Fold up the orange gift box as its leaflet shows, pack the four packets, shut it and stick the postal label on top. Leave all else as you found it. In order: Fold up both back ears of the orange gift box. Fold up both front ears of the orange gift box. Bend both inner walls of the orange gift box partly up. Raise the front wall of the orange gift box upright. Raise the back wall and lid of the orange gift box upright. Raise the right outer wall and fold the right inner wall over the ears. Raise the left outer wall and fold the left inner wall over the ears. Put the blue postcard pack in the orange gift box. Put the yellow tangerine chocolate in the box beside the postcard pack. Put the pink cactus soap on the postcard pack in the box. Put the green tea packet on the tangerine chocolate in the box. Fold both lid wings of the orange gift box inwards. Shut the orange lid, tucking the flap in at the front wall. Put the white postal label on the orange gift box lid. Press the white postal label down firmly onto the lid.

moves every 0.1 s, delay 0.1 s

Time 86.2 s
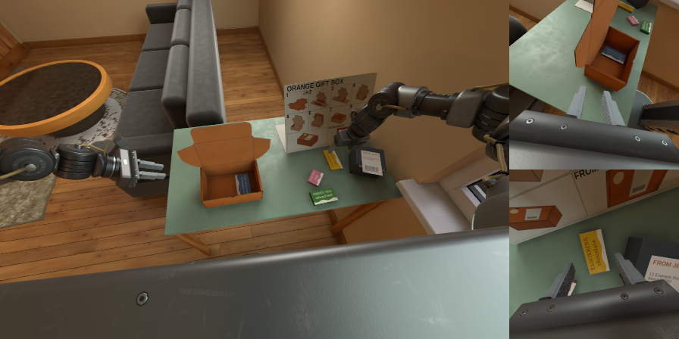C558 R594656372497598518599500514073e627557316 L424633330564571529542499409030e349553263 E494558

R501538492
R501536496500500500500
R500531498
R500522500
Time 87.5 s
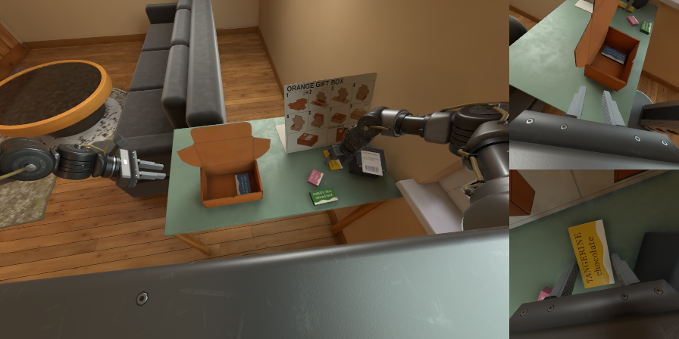C558 R594674369497598517599500515062e624568317 L424633330564571529542499409030e349553263 E494558

hold
R500500500500500500497
hold
R500499500500500500497
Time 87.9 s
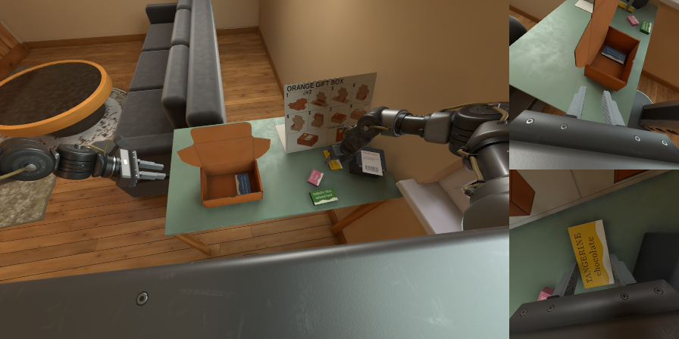C558 R594674369497598517599500515056e624568317 L424633330564571529542499409030e349553263 E494558

hold
hold
hold
hold
R489475498
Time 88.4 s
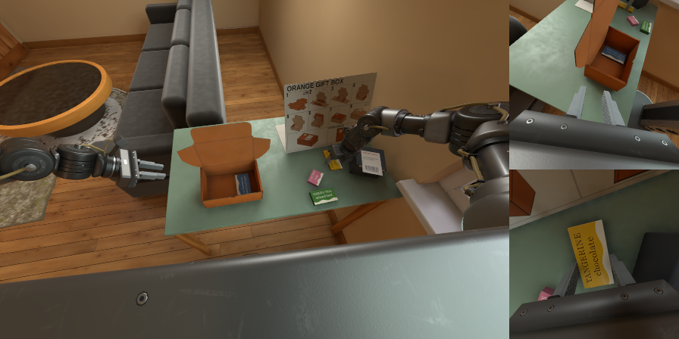C558 R594674369497599517599500515054e624568317 L424633330564571529542499409030e349553263 E494558

R477451495
R465443488e503467505
R458456477
R449471470
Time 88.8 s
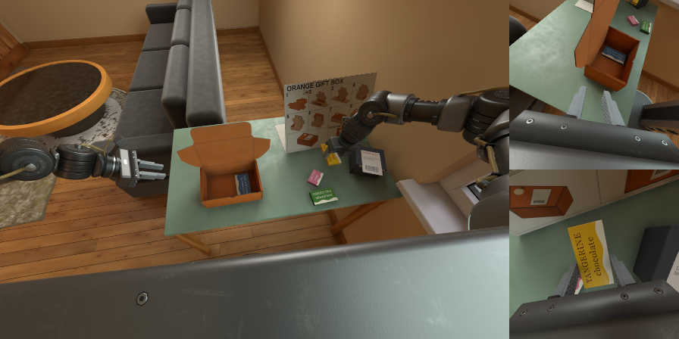C558 R584657366497598517599500515054e625560317 L424632330564571529542499409030e349553263 E494558

R443481466
R440487464
R439487463500499500500
R439488464e455497525
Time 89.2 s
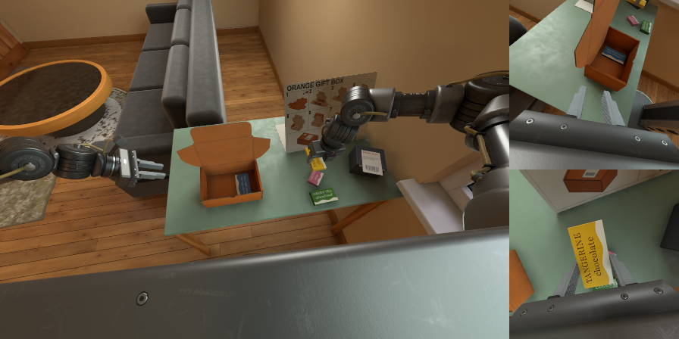C558 R561650352497598517599500515054e618556323 L424632330564571529542499409030e349553263 E494558

R438488465e443487528
R437491471e432485527
R433494477e424485524
R430498485499499500500e421487518
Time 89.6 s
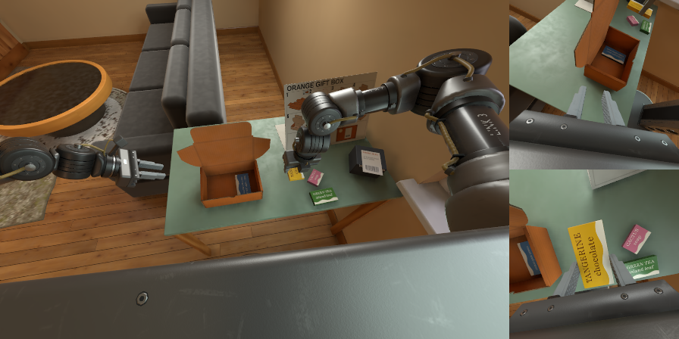C558 R536645339497598518599500516054e597553334 L424632330564571529542499409030e349553263 E494558

R430500490e423494510
R430501492e426500503
R430501492
R430501493
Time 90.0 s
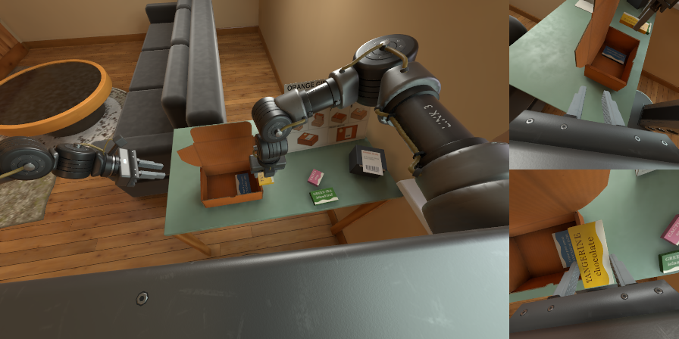C558 R508646335498599517599499517054e566550338 L424632330564571529542499409030e349553263 E494558

R430502493
R430504492
R433509491
R450529493
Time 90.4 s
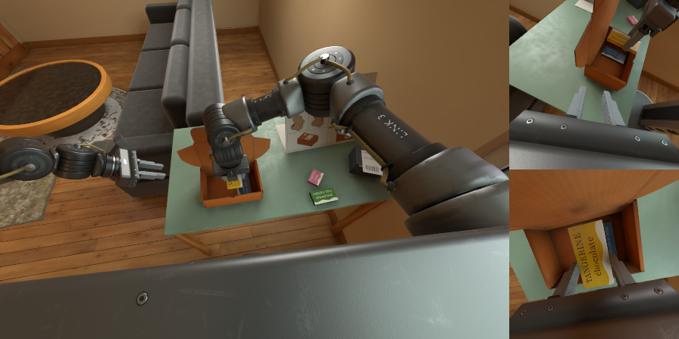C558 R480647332498599517599500517054e538553334 L424632330564571529542499409030e349553263 E494558

R470549496
R489558499
R498552501
R502536501e500529492
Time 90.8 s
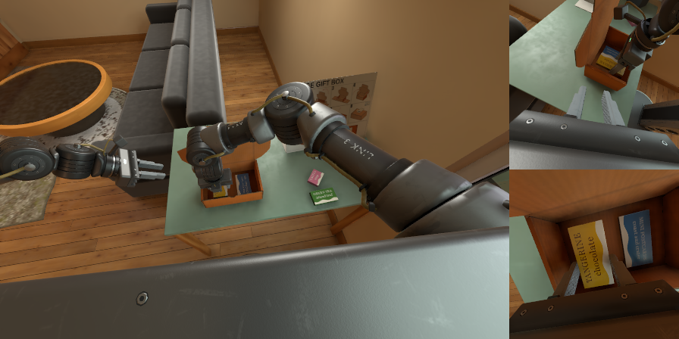C558 R468665330498599517599499517054e523565325 L424632330564571529542499409030e349553263 E494558

R502521500e503521495
R502509500
hold
hold
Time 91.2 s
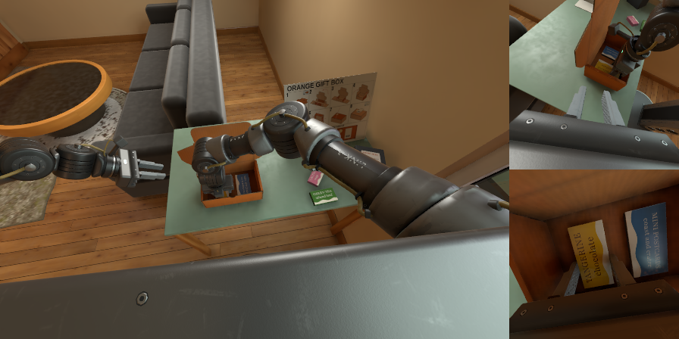C558 R468673330497599517599500517055e523575323 L424632330564571529542499409030e349553263 E494558

hold
hold
R501501501
hold
R502501501
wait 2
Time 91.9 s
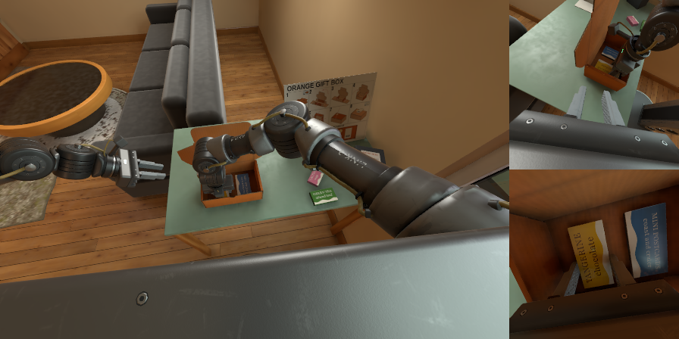C558 R469674331497598517599500517055e523575323 L424632330564571529542499409030e349553263 E494558

hold
R500500500
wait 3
R500500500500500500514
hold
hold
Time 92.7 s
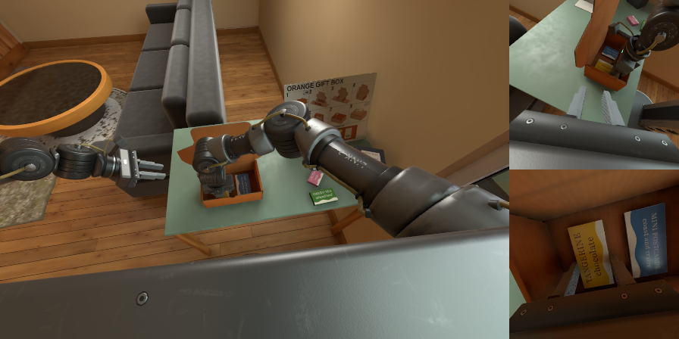C558 R469673330497598517599500517054e523575323 L424632330564571529542499409030e349553263 E494558

hold
hold
hold
R501490500
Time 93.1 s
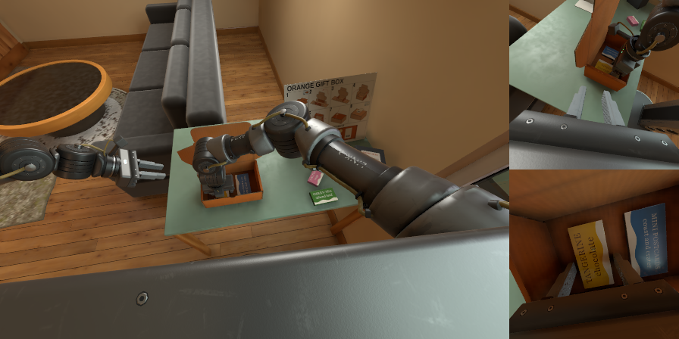C558 R469674330497598517599500517068e523575323 L424632330564571529542499409030e349553263 E494558

R501465500
R504443502
R513436503e516453518
R527445504e524449519
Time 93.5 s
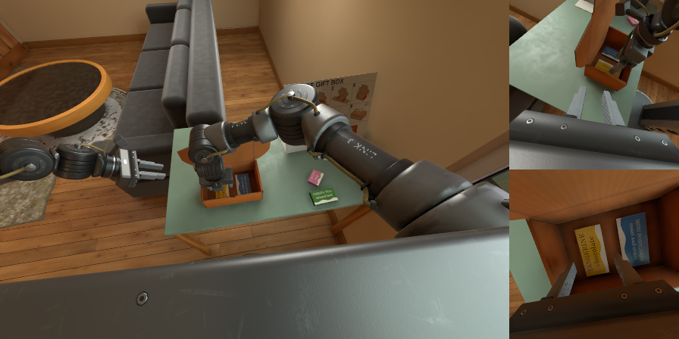C558 R470658331497598517599500517068e526567326 L424632330564571529542499409030e349553263 E494558

R548464507500502500500e540457521
R564483509500505499500e551468520
R572495509499508499500e557481517
R572498508499509500500
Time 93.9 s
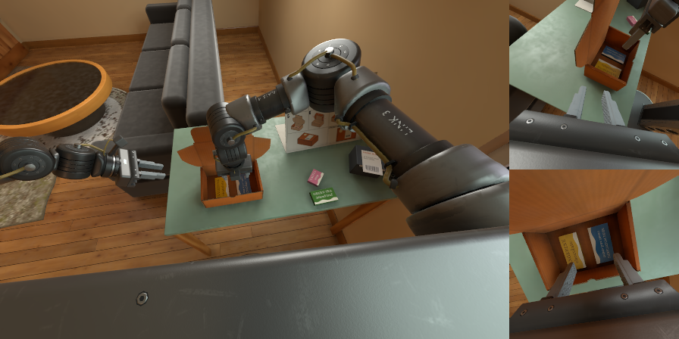C558 R489645334498598518599500513068e540550334 L424632330564571529542499409030e349553263 E494558

R571500506499510500500
R571499507500510500500
R571500506500510499500
R570501507500511499500e565496495
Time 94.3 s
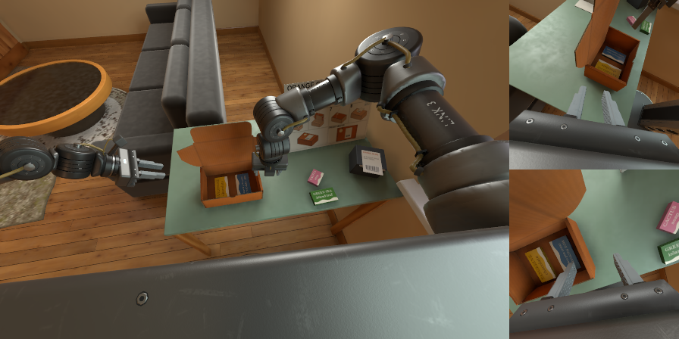C558 R518645337500598518600501499068e566547338 L424632330564571529542499409030e349553263 E494558

R570502510500514499500e565496491 L500500500e500499501
R569505513500517500500e563498487
R569509516499522500500
R566510520500524500500
